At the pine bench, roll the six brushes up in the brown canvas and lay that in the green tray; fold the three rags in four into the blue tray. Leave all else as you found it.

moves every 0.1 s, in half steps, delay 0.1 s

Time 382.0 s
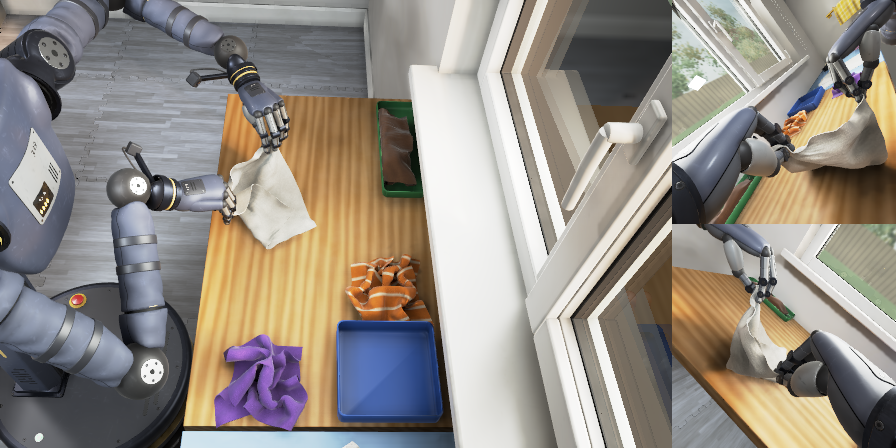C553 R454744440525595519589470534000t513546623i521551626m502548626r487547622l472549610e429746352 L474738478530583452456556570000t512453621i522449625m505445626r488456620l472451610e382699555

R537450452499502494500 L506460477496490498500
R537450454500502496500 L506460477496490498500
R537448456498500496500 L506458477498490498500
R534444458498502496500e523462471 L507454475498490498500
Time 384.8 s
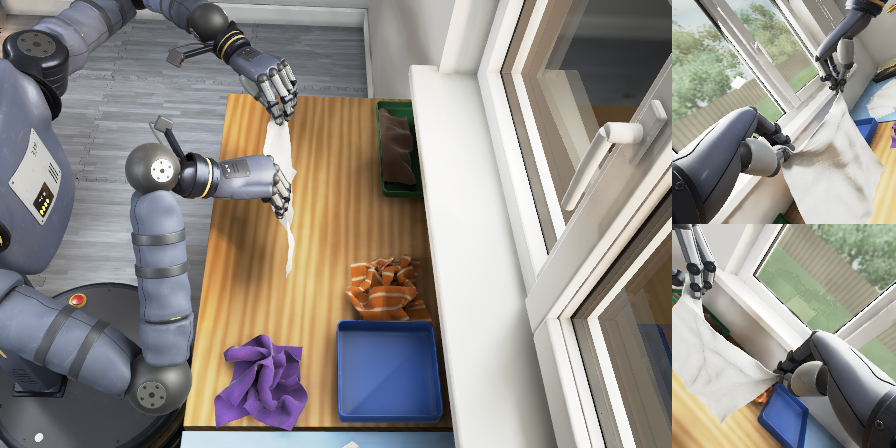C553 R483695407536593512588462530000t513547623i521551626m502549626r487547622l472549610e445716337 L482695455546576455445565553000t512453621i522449625m505445626r488456620l472451610e399695551

hold
hold
hold
hold
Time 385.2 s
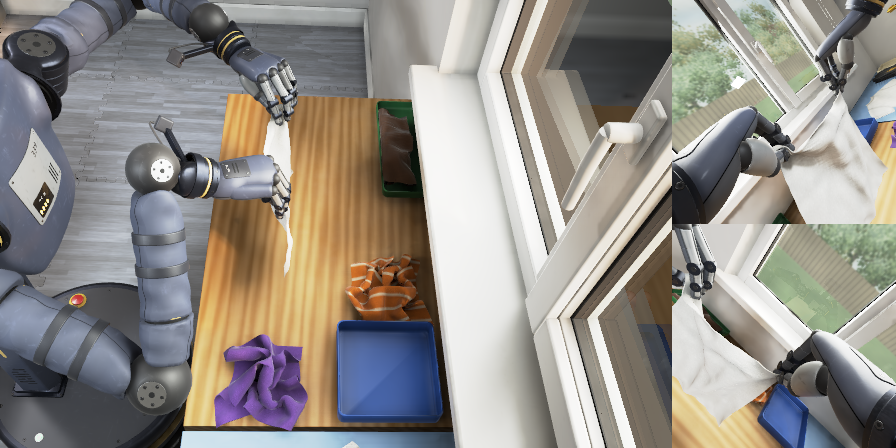C553 R483695407536593512588462530000t513547623i521551626m502549626r487547622l472549610e445716337 L482695455546576455445565553000t512453621i522449625m505445626r488456620l472451610e399695551

hold
hold
hold
hold
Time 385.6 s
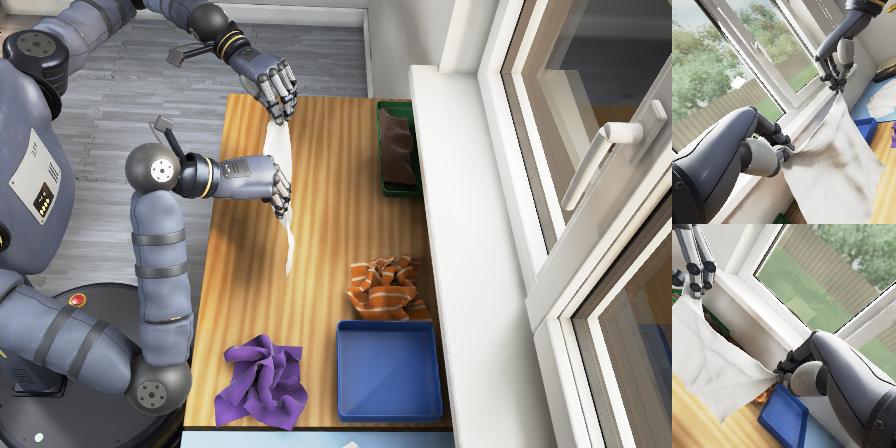C553 R483695407536593512588462530000t513547623i521551626m502549626r487547622l472549610e445716337 L482695455546576455445565553000t512453621i522449625m505445626r488456620l472451610e399695551

hold
hold
hold
R496502496498500502500 L496504498502500502500
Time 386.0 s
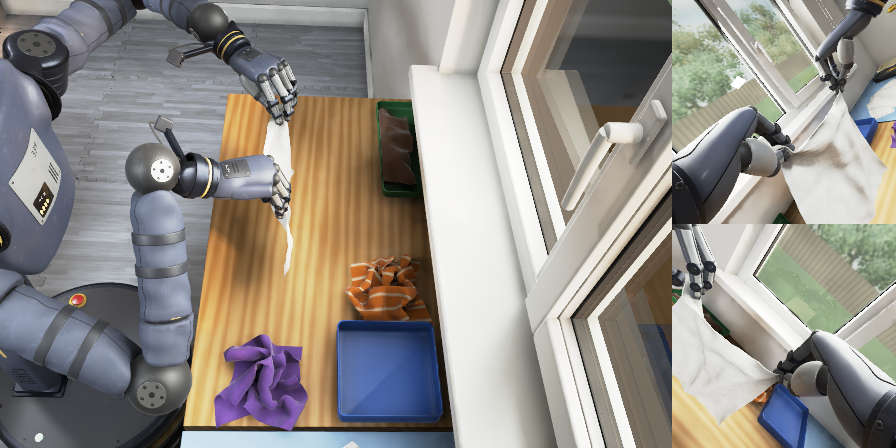C553 R483695407536593512588462530000t513547623i521551626m502549626r487547622l472549610e445716337 L482695455546576455445565553000t512453621i522449625m505445626r488456620l472451610e399695551

R491508493498502502500e497496488 L491508495504500504500
R487512487498502504500e495490476 L487514491507500505500
R482516484499502506500e492484467 L483520488509500507500
R480518482499504508500e492480463 L480522486509500509500
